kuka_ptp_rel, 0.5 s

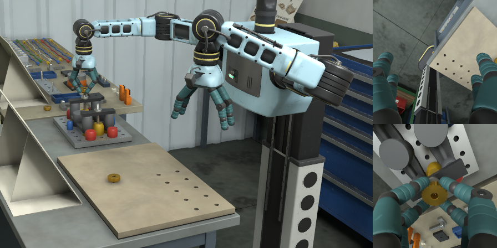R joints 71 84 -71 78 -92 89 -155, 426 -570 145, -1 -1 -100, 85 -53 0, 12, tips 19 -14 130, 19 14 130, -19 13 130, -19 -15 130. L joints 116 66 -91 102 106 -110 164, 433 316 334, 0 0 -100, 57 -82 0, 112, tips 19 66 131, 19 -66 131, -19 -66 131, -19 66 131. Torso joints 754. Base. Camera 1139 1526 831, -45 -82 -35, -88 46 5

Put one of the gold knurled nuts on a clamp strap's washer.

R: PTP_REL {A1 -0.51, A2 -0.12, A3 -0.12, A4 -0.19, A5 0.05, A6 -0.65, A7 -0.08}
R: GRIP(0.0)
R: SET_index({index_x 1.0, index_y 0.0, index_z -0.5})
R: SET_middle({middle_x 1.0, middle_y 0.0, middle_z 0.0})
R: SET_ring({ring_x 0.0, ring_y 0.1, ring_z -0.1})
